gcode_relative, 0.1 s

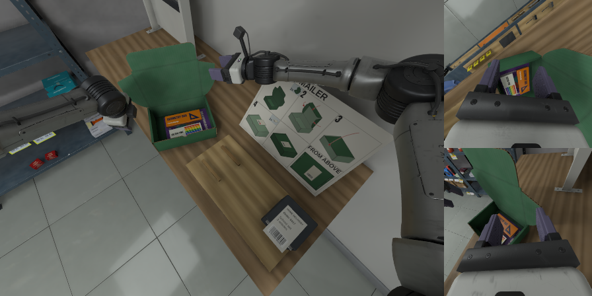R 732 -166 257, 67 67 -31, 71 -71 0, 62. L 676 182 182, 39 10 -92, 89 -32 34, 63. Base. Head -17 62. Camera 221 -19 661, 45 -14 -88, -30 -96 0

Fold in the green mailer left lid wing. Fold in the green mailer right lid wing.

T1 G91 G1 X11.0 Y-3.3 Z-13.8 A-0.2 B-0.3 C0.3 S62.0
T2 G91 G1 X3.7 Y0.6 Z7.8 A1.6 B-1.7 C-3.3 S62.8
